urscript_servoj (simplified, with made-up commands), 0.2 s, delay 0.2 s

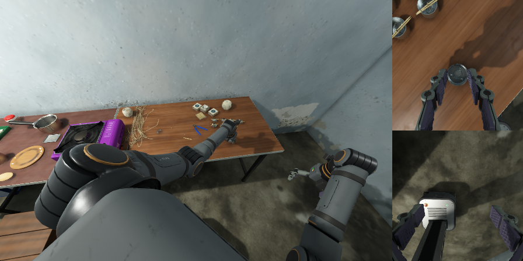R joints 25 0 90 0 -115 0, 532 -217 178, 0 0 -100, 0 -100 0, 106. L joints 36 -3 45 -3 -56 -1, 675 179 34, 40 -2 -91, -6 -100 0, 37. Torso joints 781. Camera 117 46 760, 51 39 -77, 60 -80 0
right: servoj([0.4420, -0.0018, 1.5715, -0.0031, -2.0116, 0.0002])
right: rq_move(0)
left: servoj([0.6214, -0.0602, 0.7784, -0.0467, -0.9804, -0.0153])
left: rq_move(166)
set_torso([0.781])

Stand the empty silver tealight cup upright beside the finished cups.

right: servoj([0.4445, 0.0001, 1.5673, -0.0008, -2.0108, 0.0003])
left: servoj([0.6423, -0.0572, 0.7059, -0.0427, -0.9261, -0.0124])
left: rq_move(172)
